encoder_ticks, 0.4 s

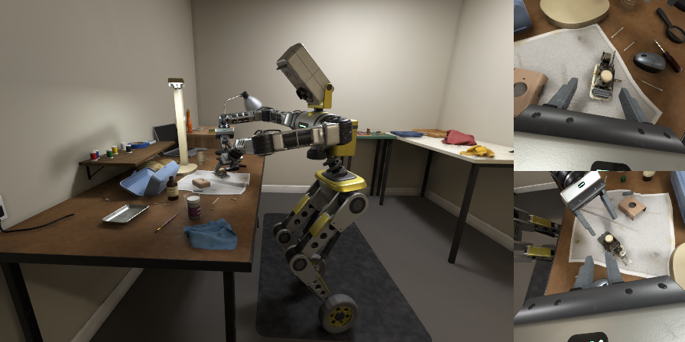R joints 106 72 -113 76 -37 83 -92, 448 -356 160, 1 72 -69, 100 -2 0, 22. L joints 82 0 -100 82 -124 36 37, 471 -211 70, 36 -66 -67, -89 -46 -2, 76. Torso joints 295. Base. Camera 550 1095 424, -19 -94 -28, -98 20 0
3253,2864,768,2907,1627,2998,1006,22,2986,2050,910,2984,634,2461,2468,76,295,0,0,2048

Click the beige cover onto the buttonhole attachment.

3252,2863,768,2907,1627,2997,1005,22,3025,2107,903,2927,825,2400,2278,76,295,0,0,2048
